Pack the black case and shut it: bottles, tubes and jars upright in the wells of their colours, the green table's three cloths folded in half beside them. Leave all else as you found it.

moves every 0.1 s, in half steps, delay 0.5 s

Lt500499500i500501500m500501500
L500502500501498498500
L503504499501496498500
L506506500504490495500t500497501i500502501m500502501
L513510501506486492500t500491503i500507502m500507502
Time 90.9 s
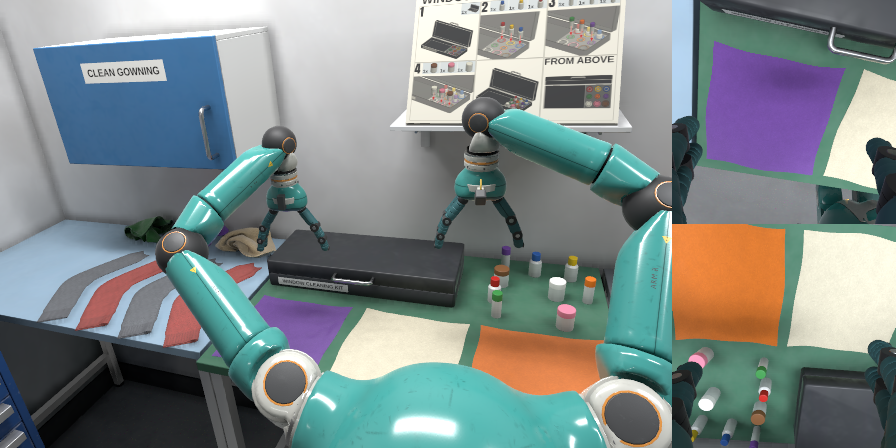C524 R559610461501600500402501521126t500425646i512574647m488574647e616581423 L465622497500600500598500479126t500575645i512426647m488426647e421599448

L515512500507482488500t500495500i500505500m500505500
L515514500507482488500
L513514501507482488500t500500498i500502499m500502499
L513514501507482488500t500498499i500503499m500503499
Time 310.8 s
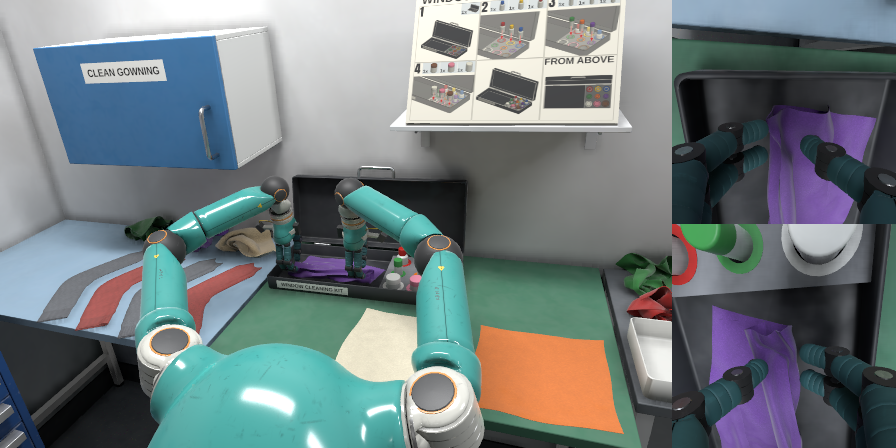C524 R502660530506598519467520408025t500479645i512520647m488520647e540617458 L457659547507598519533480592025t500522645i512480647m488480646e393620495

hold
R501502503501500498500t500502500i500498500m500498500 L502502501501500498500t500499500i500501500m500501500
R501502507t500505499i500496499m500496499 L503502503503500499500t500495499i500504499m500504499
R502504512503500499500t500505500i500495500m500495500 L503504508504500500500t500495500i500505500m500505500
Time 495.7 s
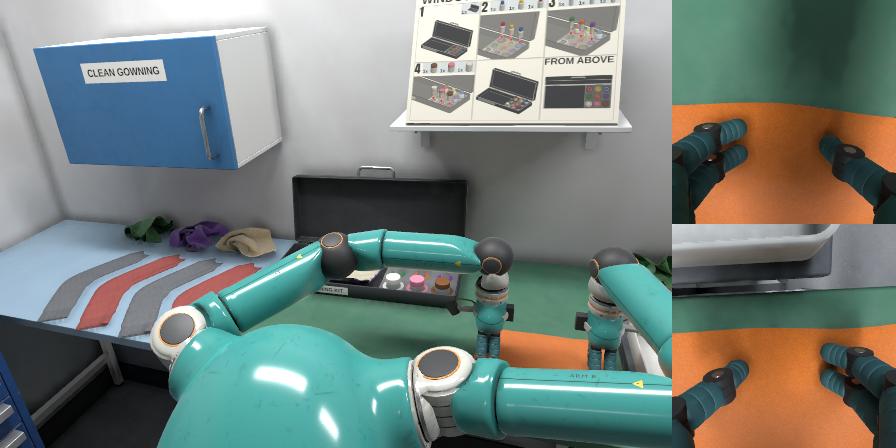C524 R609671431500600500467500406055t500464646i512536646m488536646e600617356 L563670447500600501533499594055t500536646i512463646m488464647e491616466

Rt500503500 Lt500498500i500502500
Rt500510498i500491499m500491499 Lt500500501i500503500m500502500
Rt500501500i500499500m500499500 Lt500498500i500502500
Rt500507499i500493499m500493499 Lt500502500i500504500
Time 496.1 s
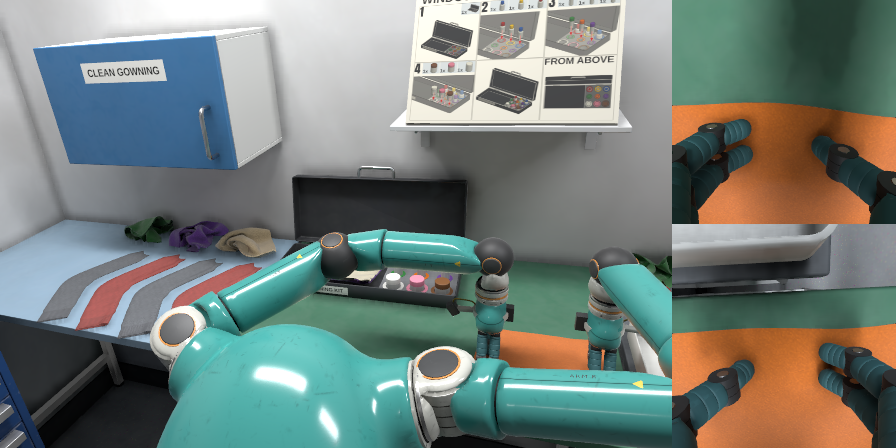C524 R609671431500600500467500406050t500468645i512535646m488535646e600617356 L563670447500600501533499594045t500529645i512467646m488468646e491616466

Rt500494501i500497500m500498500
Rt500497501i500496501m500496501 Lt500499500m500502500
Rt500500501i500499501m500499501 Li500505500
Rt500507499i500497500m500497500
Rt500501500i500499500m500499500
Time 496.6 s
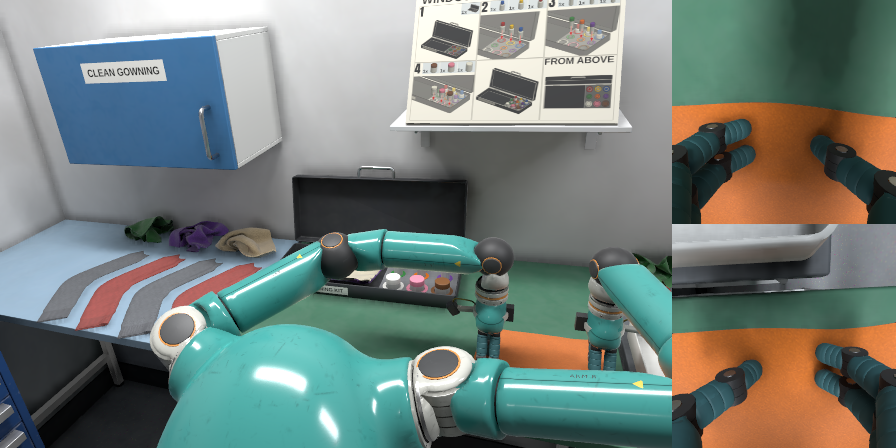C524 R609671431500600500467500406040t500475644i512532646m488532646e600617356 L563670447500600501533499594044t500530646i512467646m488470646e491616466

Rt500496500i500496500m500497500
Rt500495501m500496500 Lt500497500i500502500m500502500
Ri500495500 Lt500492498i500506499m500506499
Ri500495500m500495500 Lt500499500i500501500m500501500
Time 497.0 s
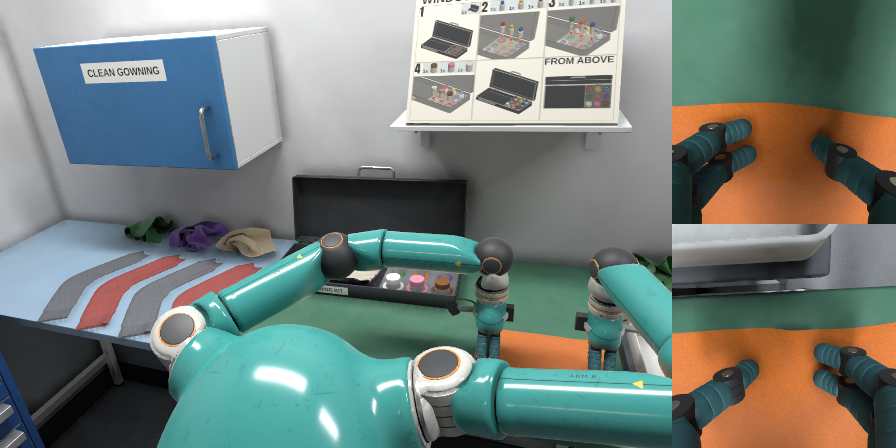C524 R609671431500600500467500406042t500472645i512531647m488531647e600617356 L563670447500600501533499594043t500530645i512467646m488471646e491616466

Ri500494500 Lt500503500i500506500m500499500
Rt500501500m500495500 Lt500504501i500505500m500499500
R501504507t500504499i500497499m500496499 L502502505
R503504508t500503500i500499500m500496500 L503504508t500499500i500505500m500502500
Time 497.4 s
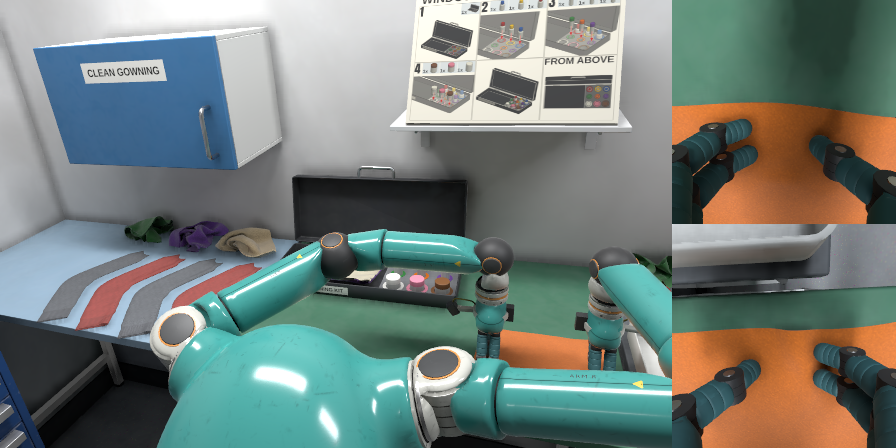C524 R609671431500600500467500406042t500472645i512531647m488531647e600617356 L563670447500600501533499594041t500528645i512467647m488472646e491616466

R505504509t500505499i500495499m500495499 L503504508t500498500i500505500
R505504509t500502500i500496500m500496500 L503504508i500503500m500501500
R502504510i500495500m500499500 L503504508t500491498i500508499m500506499
R502504510t500501501i500495500m500499500 L505504509t500499500i500502500m500501500
